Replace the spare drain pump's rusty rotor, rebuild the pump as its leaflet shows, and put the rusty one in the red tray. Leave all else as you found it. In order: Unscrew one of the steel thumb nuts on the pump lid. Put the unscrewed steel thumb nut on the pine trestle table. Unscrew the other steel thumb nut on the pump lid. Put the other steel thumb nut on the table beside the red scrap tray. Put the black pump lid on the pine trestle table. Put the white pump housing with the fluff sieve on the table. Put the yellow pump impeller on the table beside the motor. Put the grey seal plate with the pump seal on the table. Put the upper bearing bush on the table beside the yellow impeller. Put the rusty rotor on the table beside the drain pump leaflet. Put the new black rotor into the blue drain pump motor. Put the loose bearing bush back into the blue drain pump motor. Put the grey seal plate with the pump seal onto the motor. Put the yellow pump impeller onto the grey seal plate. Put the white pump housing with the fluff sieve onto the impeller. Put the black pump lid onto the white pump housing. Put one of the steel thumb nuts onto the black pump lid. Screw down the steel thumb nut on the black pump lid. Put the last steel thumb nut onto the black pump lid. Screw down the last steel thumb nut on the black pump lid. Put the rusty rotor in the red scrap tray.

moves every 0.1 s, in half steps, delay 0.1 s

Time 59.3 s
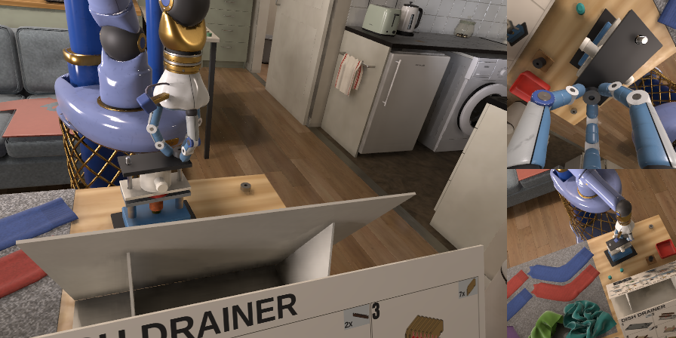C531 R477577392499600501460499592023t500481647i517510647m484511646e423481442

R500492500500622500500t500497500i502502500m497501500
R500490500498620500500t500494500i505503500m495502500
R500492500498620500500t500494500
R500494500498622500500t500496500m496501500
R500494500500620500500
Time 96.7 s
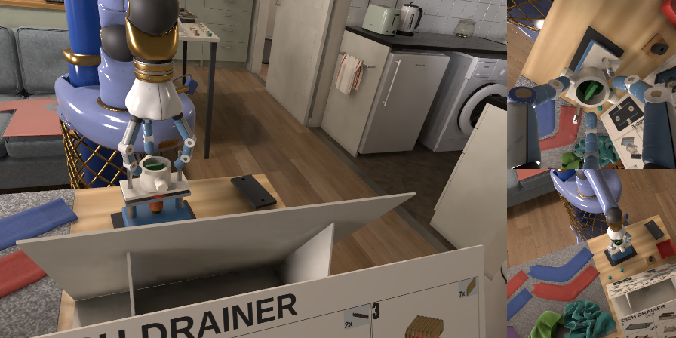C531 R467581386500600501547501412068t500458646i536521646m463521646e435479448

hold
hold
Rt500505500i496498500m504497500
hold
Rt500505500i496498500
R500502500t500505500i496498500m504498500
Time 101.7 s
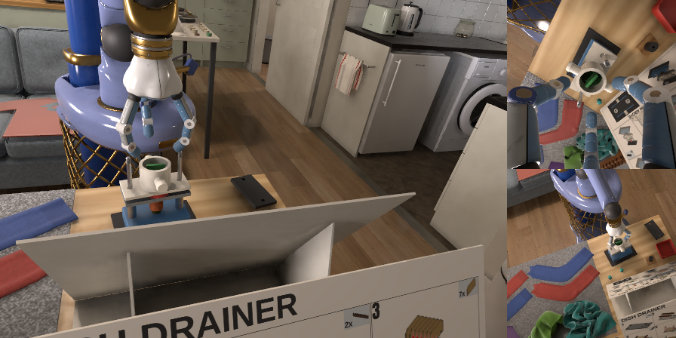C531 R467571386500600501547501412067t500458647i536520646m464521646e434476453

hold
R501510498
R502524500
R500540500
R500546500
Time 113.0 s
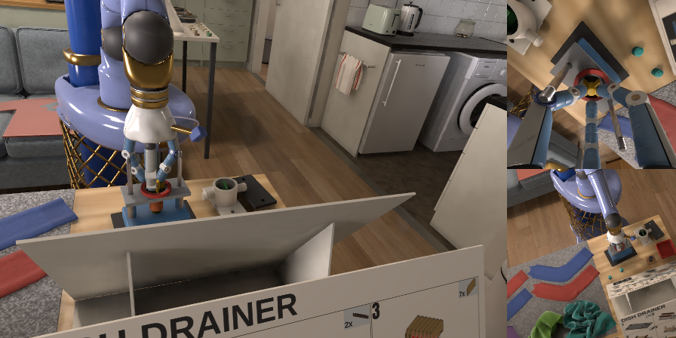C531 R466591387500600501426501433016t500485647i514509646m486508647e440480447

Rt500500499i496497500m504498500
R500500498t500499499i501500500m504497500
Rm504497500
R500500500i501500500m504497500
Rm505498500
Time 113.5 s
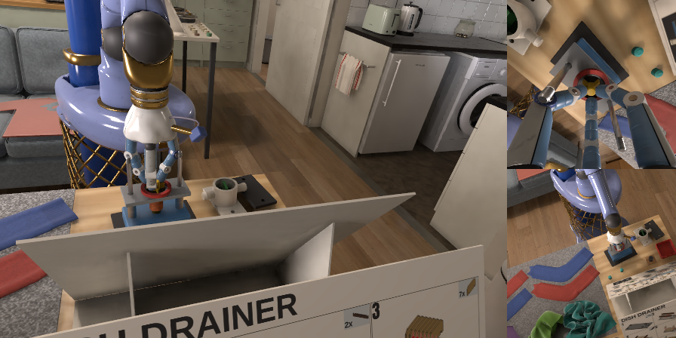C531 R466591387500600501426501433012t500484647i513508647m490505647e440480447

Rm505498500
Rt500501500i498499499m502499499
Rt500502499i497498498m502499498
Rt500503499i496498498
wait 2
Ri498498499
R500500500
R500502500
R500506500
R500508500
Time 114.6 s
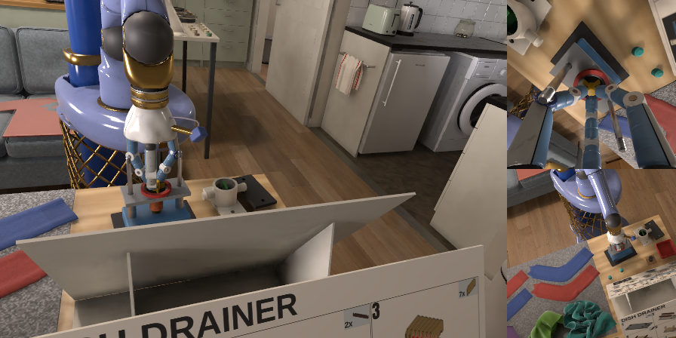C531 R466591387500600501426501433008t500485646i512507646m494504646e440481447

R500510500
R500512500
R500514500
Re496504491
hold
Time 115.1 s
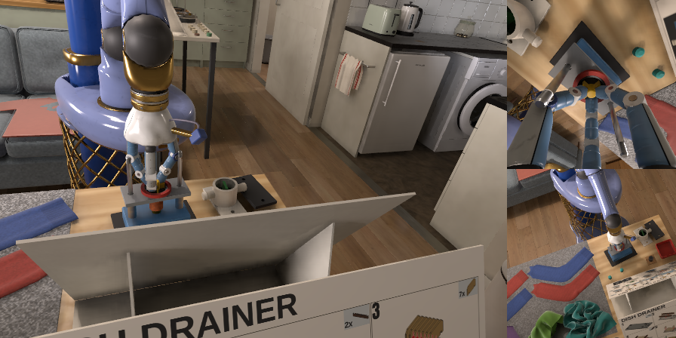C531 R466593387500600501426501433008t500485646i512508646m495504645e440481446

hold
hold
hold
R502502500t500504499i497496499m502498500
R502500500t500509496i492492495m507495496
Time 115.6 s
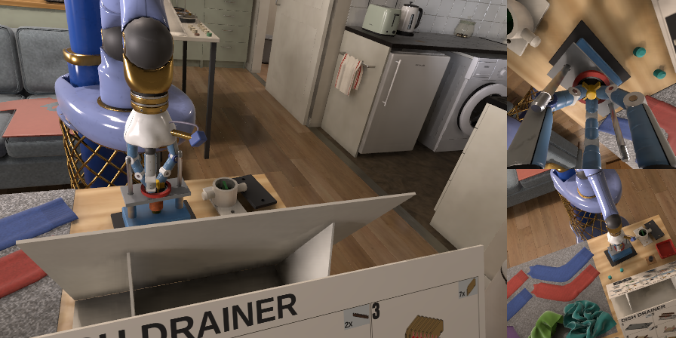C531 R465593387500600501426501433008t500485646i512508646m495504645e440481445

R500494500t500514493i485488491m514491491
R500488500t500516492i483487489m516490489
R502482500
R502478500i483487488m513492490
hold
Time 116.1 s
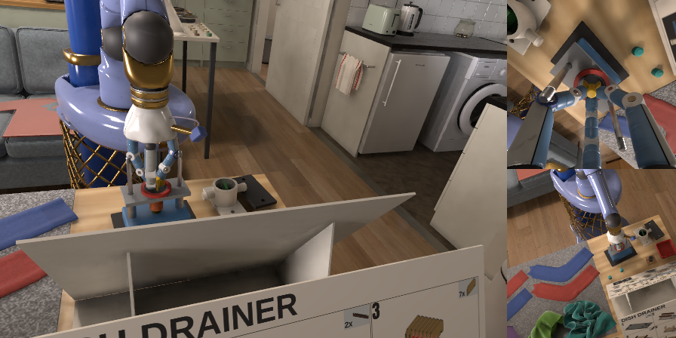C531 R466590387500600501426501433005t500486646i511508646m497502645e439480447

hold
hold
R500488500
R500476500i484486488m512492491
R500456500
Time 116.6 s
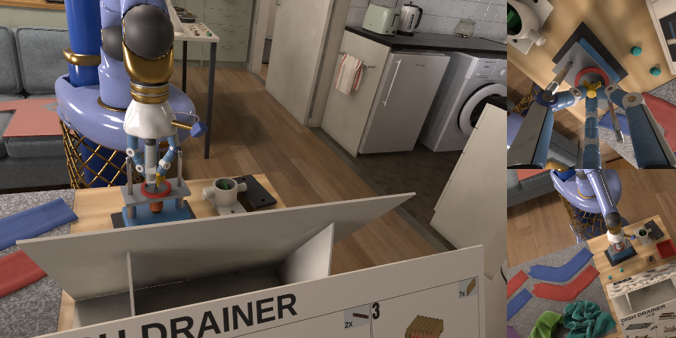C531 R466588387500600501426501433005t500486646i511508646m497502645e439480448

R500440500
R498430500
R495432505
R485464522502500501500
R475504541t500516491i485485488m512493492
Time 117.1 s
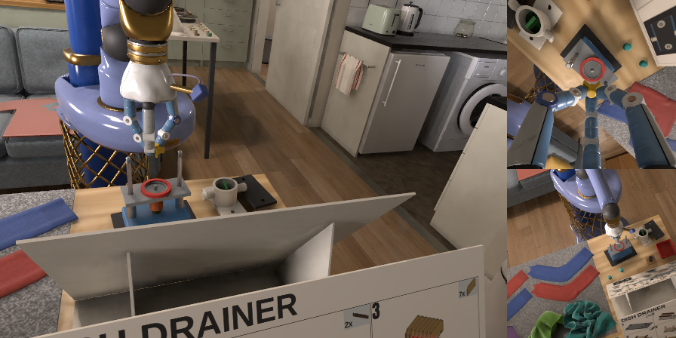C531 R464572389500600501426501433005t500486646i511507646m497502645e435475456

R464546556504502501500
R458572564
R457588562502502501500
R462598557502502501500
R470604546504502501500
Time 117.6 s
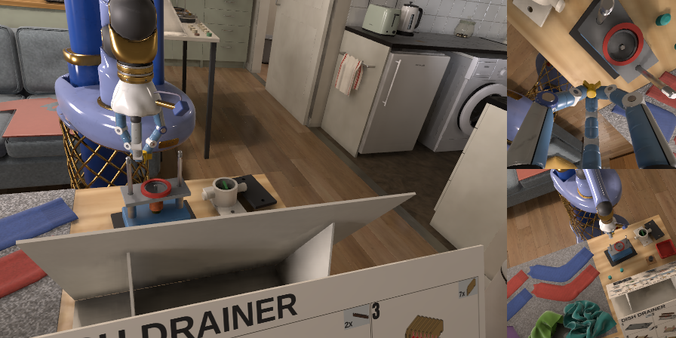C531 R455589403499600503425501434005t500486646i511507646m497502645e433474460

R476604535
R485590522
R494572510i485484488m511493493
R499548504
R498528500
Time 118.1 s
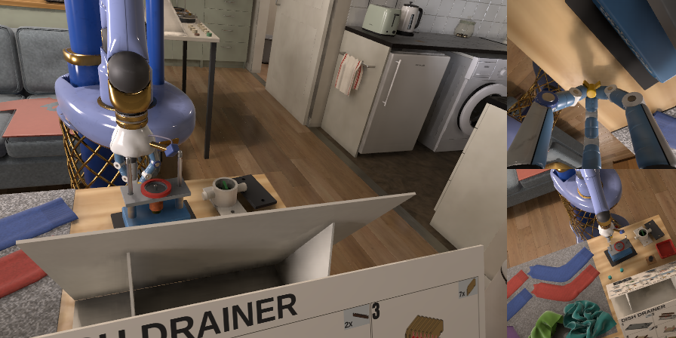C531 R450613409499600505425503434005t500486646i511507646m497502645e438481446

R500512500t500514493i488485490m508495495
Rt500512494i490487492m505497497
hold
Rt500513493
Rt500510495i491491494m504498498
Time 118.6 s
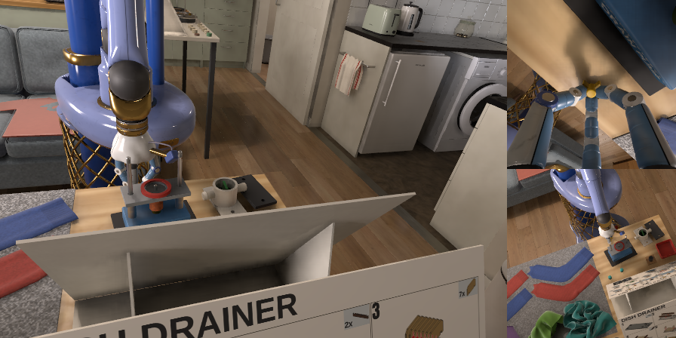C531 R451615409499600505425502434005t500486646i511507646m497502645e438481444

Rt500503498i497496498m501499499
Rt500499500i501500500m499500500
R500498500t500499500i501500500m499500500
Rt500499500i502501500m498501500
Rt500498500i502501500m498501500
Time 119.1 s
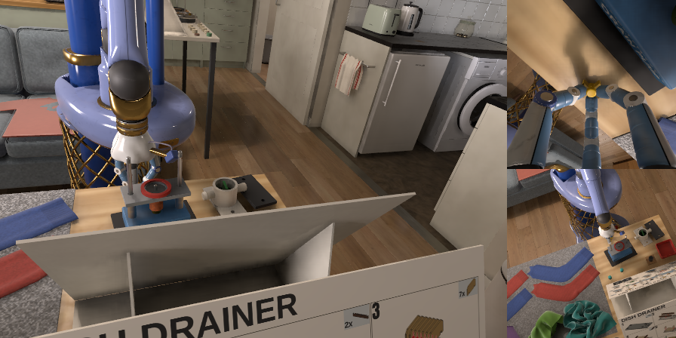C531 R451615409499600505425502434009t500483647i513508647m495503646e438481445

Rt500494500i505502500m493504500
Rt500493500i506503500m488507501
Rt500496500i504502500
Rt500499500i502501500m492505501
Rt500501500
